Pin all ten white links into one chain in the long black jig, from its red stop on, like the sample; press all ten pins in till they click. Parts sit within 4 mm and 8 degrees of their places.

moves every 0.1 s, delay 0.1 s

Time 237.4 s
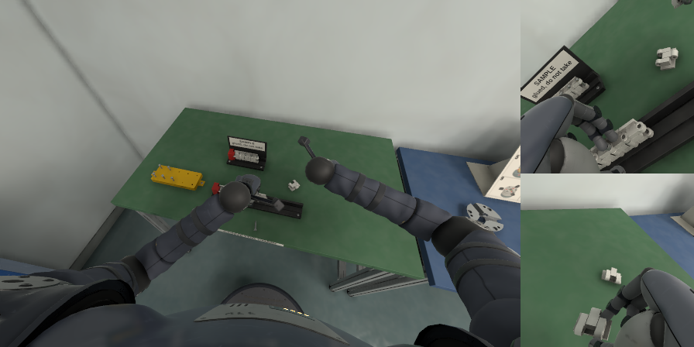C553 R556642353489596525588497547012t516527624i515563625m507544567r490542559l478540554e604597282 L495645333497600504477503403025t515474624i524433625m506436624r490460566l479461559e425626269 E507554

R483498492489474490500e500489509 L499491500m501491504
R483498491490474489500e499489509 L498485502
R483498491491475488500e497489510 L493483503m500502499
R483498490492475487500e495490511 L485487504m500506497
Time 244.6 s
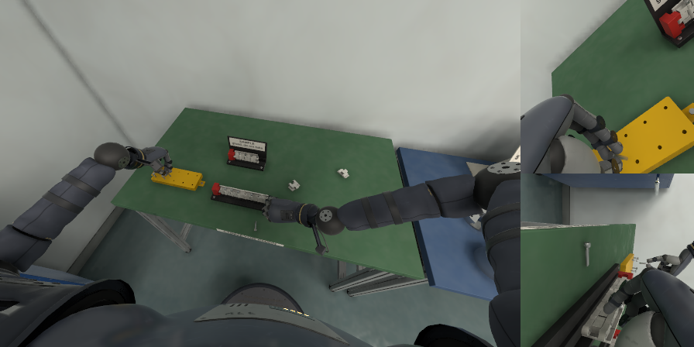C553 R514650328483564575402500478025t515519624i515574625m506544574r490540566l479539559e609569294 L415640358496600502477501403001t515464624i524449625m507448626r490459561l478460555e379595260 E507554

R518480498494512499500e509478498 L511490497
R523483503490519499500e512485493 L516491496
R524489507488522500500e510490493 L522493495
R524495511487524501500 L528495495500500501500
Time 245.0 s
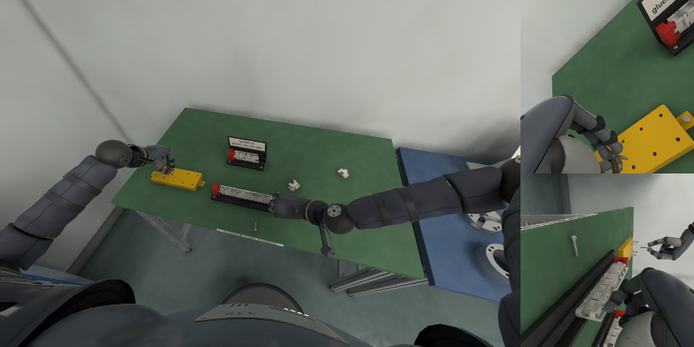C553 R521642327496571570400500495029t515516624i515577625m506544574r490540566l479539559e613562292 L420636357496600503477501403001t515464624i524449625m507448626r490459561l478460555e380595261 E507554

R523499513487525502500 L531496494
R523501514487525503500 L532497493
R523501514487525504500 L532497492
R523500514488525505500 L532497492
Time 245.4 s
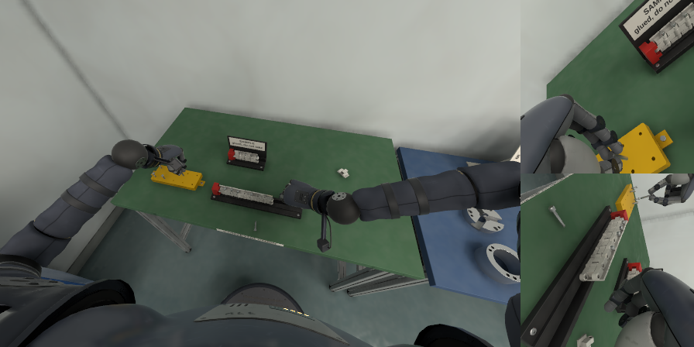C553 R532642332516583553405499531029t515516624i515577625m506544574r490540566l479539559e615558291 L432634354495600502477501403001t515464624i524449625m507448626r490459561l478460555e384600264 E507554

R524500514489524506500e504492497 L532499492499500501500i500501500m499503498
R524500514489524507500 L533499493
R524500515490525508500 L533499493
R524500514491525509500 L532500493
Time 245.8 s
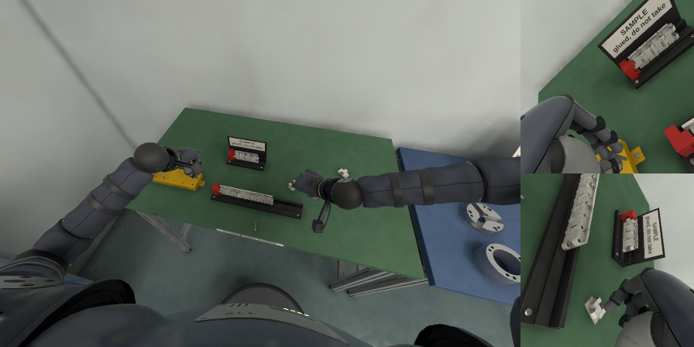C553 R542642337523593529422500563029t515516624i515577625m506544574r490540566l479539559e617555289 L446634351494600502477500403001t516464624i524448626m506449625r490459561l478460555e391606269 E507554

R524500513492525510500 L532500492i499504499m500501499
R524500513493525511500 L533499492500500501500
R525500513494524512500e509502489 L533499493
R525500512495524512500e510501488 L532499493
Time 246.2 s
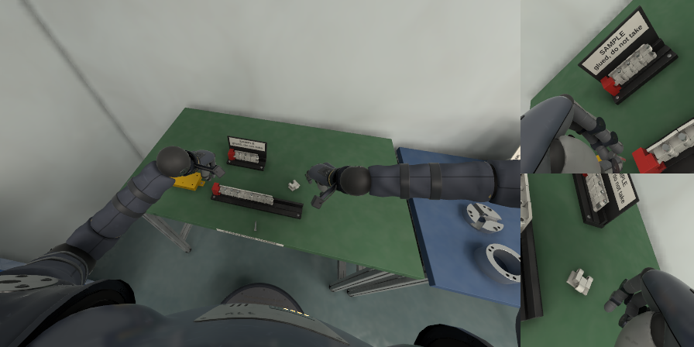C553 R552643342516598510451500587029t515516624i515577625m506544574r490540566l479539559e621556285 L460634348493600502477500403000t516464624i524449626m506448625r490459561l478460555e400612273 E507554

R525500512496525512500e510504487 L532499492
R525501512497525513500e510506486 L532499492500500501500
R526501511499524513500 L530499493
R526502511500524513500 L527499494
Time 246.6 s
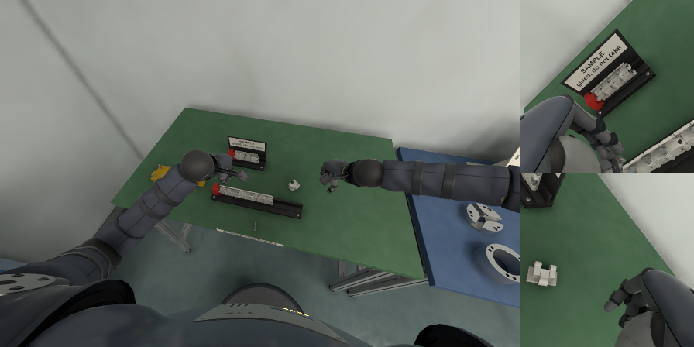C553 R563643347499600500486500599029t515516624i515577625m506544574r490540566l479539559e625558280 L474633345492600502477500403000t516464624i524449626m506448625r490459561l478460555e411616278 E507554

R526503511501525513500 L525499494
R525503511502525513500 L523500494
R525503510504525512500 L517501496
R525503510505525512500 L511501498
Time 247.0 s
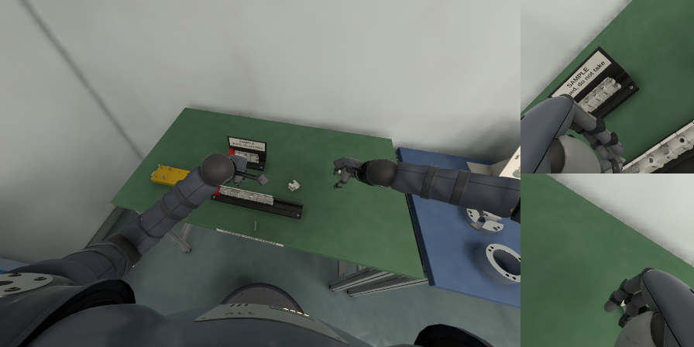C553 R573644352480598505523500597029t515516624i515577625m506544574r490540566l479539559e628563273 L485633342492600502477500403000t516464624i524449626m506448625r490459561l478460555e420619281 E507554

R525505509506524512500e504512488 L508500498
R525506509507524511500e503511490 L506500498
R524507510508525511500e500514493
R523508510509525510500
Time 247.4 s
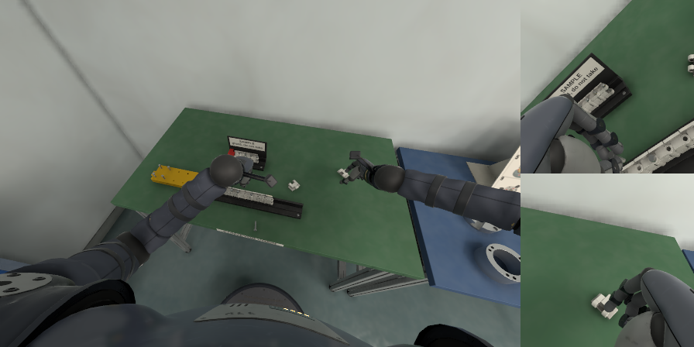C553 R583646357468592523556499583029t515516624i515577625m506544574r490540566l479539559e630568268 L489633341492600502477500403000t516464624i524449626m506448625r490459561l478460555e423620282 E507554

R519510509509522508500
R514512509508519506500 L500501500500500501500
R506514509506514505500
R500514507504508503500
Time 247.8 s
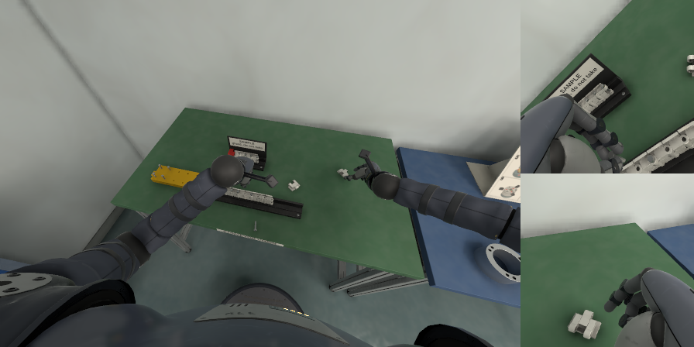C553 R592650362468583545580499560029t515516624i515577625m506544574r490540566l479539559e629575266 L489633341492600502477500403000t516464624i524449626m506448625r490459561l478460555e423620282 E507554

R498509503
hold
hold
hold
